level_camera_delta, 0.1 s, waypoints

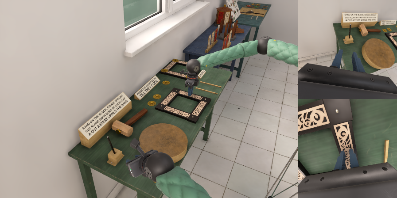R 277 878 1324, 0 100 0, 52 0 86, 14. L -64 694 590, -44 61 65, 83 0 57, 30. Base. Camera 1688, 0 57 82, 100 1 0

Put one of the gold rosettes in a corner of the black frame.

R500496500500500500500 L500500500500500500500 B500500500
